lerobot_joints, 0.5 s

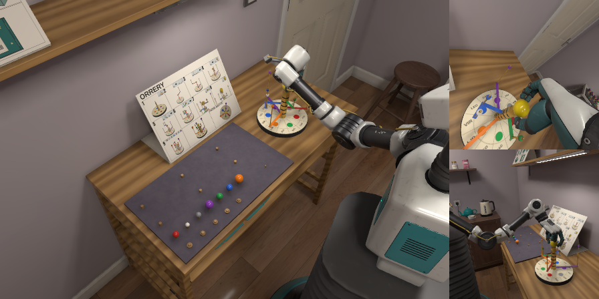R joints 40 33 79 -5 -99 54, 512 -556 995, -1 -1 -100, 30 -95 0, 42, tips 15 18 124, 24 75 125, 6 75 125, -10 41 61, -22 40 56. Torso joints 353. Base. Camera 185 590 1902, 32 -59 -75, -88 -48 0
{"j1.pos": 39.7, "j2.pos": 32.7, "j3.pos": 78.8, "j4.pos": -5.3, "j5.pos": -99.3, "j6.pos": 54.1, "grip.pos": 44, "thumb_x.pos": 14.9, "thumb_y.pos": 18.0, "thumb_z.pos": 124.3, "index_x.pos": 23.7, "index_y.pos": 75.1, "index_z.pos": 125.2, "middle_x.pos": 6.0, "middle_y.pos": 75.0, "middle_z.pos": 125.1, "ring_x.pos": -9.9, "ring_y.pos": 41.0, "ring_z.pos": 61.4, "little_x.pos": -21.7, "little_y.pos": 39.6, "little_z.pos": 55.6, "t1.pos": 352.9, "forward.pos": 0.0, "left.pos": 0.0, "turn_left.pos": 0.0}

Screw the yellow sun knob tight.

{"j1.pos": 27.2, "j2.pos": 53.8, "j3.pos": 88.0, "j4.pos": 46.2, "j5.pos": -78.0, "j6.pos": 10.1, "grip.pos": 44, "thumb_x.pos": 14.8, "thumb_y.pos": 18.4, "thumb_z.pos": 124.3, "index_x.pos": 23.8, "index_y.pos": 74.5, "index_z.pos": 125.1, "middle_x.pos": 5.9, "middle_y.pos": 75.1, "middle_z.pos": 125.0, "ring_x.pos": -9.9, "ring_y.pos": 40.0, "ring_z.pos": 65.4, "little_x.pos": -20.7, "little_y.pos": 38.6, "little_z.pos": 59.6, "t1.pos": 352.9, "forward.pos": 0.0, "left.pos": 0.0, "turn_left.pos": 0.0}
